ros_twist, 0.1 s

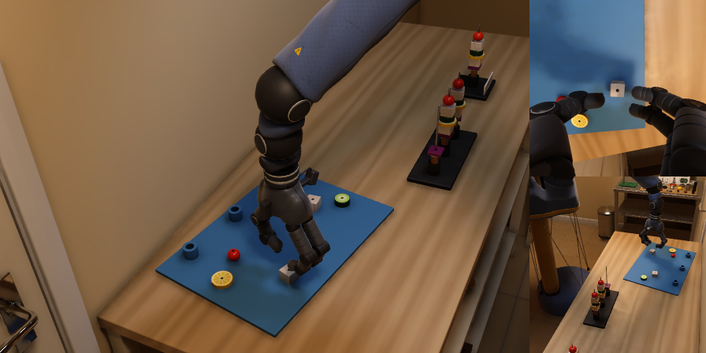R 487 -726 65, 0 0 -100, -60 80 0, 38, tips 0 -31 159, 15 30 160, -15 29 160. Base. Camera 545 177 897, -3 -81 -58, -99 9 -8

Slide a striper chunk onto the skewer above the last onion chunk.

twist: {linear: {x: 0.003, y: 0.003, z: -0.029}, angular: {x: 0.00, y: 0.00, z: 0.00}}
gripper: {position: 0.037}
thumb: {thumb_x: 0.000, thumb_y: 0.000, thumb_z: 0.000}
index: {index_x: 0.000, index_y: 0.000, index_z: 0.000}
middle: {middle_x: 0.000, middle_y: 0.000, middle_z: 0.000}
cmd_vel: {linear: {x: 0.000, y: 0.000}, angular: {z: 0.00}}
